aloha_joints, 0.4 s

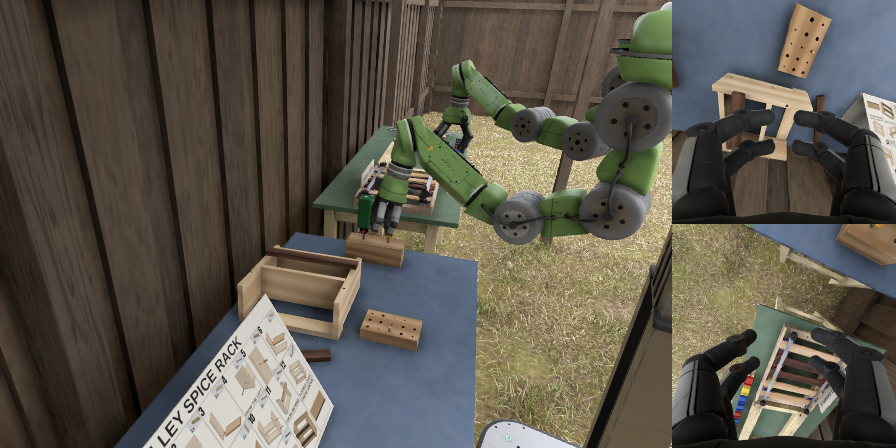R joints 27 27 52 37 120 149 56, 575 -449 344, 6 -1 -100, 80 59 4, 60, tips 19 -38 146, 18 38 147, -18 38 146, -18 -38 147. L joints -9 -3 57 66 45 -144 0, 550 173 278, 18 17 -97, -50 86 6, 18, tips 18 17 131, 18 -17 131, -18 -17 130, -18 17 131. Torso joints 833. Base. Camera 129 1119 790, 45 -78 -43, -86 -51 3
[-0.153, -0.060, 0.996, 1.160, 0.781, -2.509, -0.002, 0.14, 0.018, 0.017, 0.131, 0.018, -0.017, 0.131, -0.018, -0.017, 0.130, -0.018, 0.017, 0.131, 0.475, 0.474, 0.910, 0.650, 2.094, 2.598, 0.974, 0.48, 0.019, -0.038, 0.146, 0.018, 0.038, 0.147, -0.018, 0.038, 0.146, -0.018, -0.038, 0.147, 0.833, 0.000, 0.000, 0.000]

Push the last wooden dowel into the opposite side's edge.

[-0.145, -0.071, 0.976, 1.179, 0.765, -2.479, -0.017, 0.14, 0.018, 0.017, 0.131, 0.018, -0.017, 0.131, -0.018, -0.017, 0.131, -0.018, 0.017, 0.131, 0.474, 0.474, 0.909, 0.649, 2.094, 2.598, 0.974, 0.48, 0.019, -0.038, 0.146, 0.018, 0.038, 0.147, -0.018, 0.038, 0.146, -0.018, -0.039, 0.147, 0.833, 0.000, 0.000, 0.000]
